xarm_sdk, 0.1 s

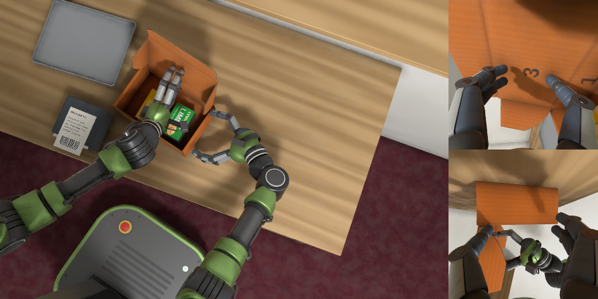R 523 3 859, -19 88 -43, -97 -24 -8, 101, tips 0 -60 146, 12 60 146, -12 55 148. L 591 141 939, 98 18 -9, -9 -1 -100, 63, tips 0 47 146, 12 -33 147, -12 -34 147. Base. Camera 326 -180 2309, 13 8 -99, 56 -83 0
right.set_servo_cartesian([523.4, 3.3, 859.5, -169.5, 64.2, -66.4])
right.set_gripper_position(679)
right.move_thumb(0.0, -60.1, 145.7)
right.move_index(11.5, 60.1, 146.4)
right.move_middle(-11.5, 55.4, 147.8)
left.set_servo_cartesian([590.8, 141.1, 939.4, -95.2, 0.2, -79.3])
left.set_gripper_position(426)
left.move_thumb(0.0, 46.8, 145.9)
left.move_index(11.5, -33.5, 146.8)
left.move_middle(-11.5, -33.6, 146.8)
base.move(0.0, 0.0, 0.0)

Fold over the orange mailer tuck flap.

right.set_servo_cartesian([522.4, 3.6, 856.9, -169.9, 63.8, -66.8])
right.set_gripper_position(688)
right.move_thumb(0.0, -60.0, 145.2)
right.move_index(11.5, 59.5, 146.2)
right.move_middle(-11.5, 59.0, 146.8)
left.set_servo_cartesian([590.6, 141.3, 939.7, -95.0, 0.1, -79.3])
left.set_gripper_position(382)
left.move_thumb(0.0, 38.6, 145.9)
left.move_index(11.5, -33.9, 146.9)
left.move_middle(-11.5, -33.9, 146.8)
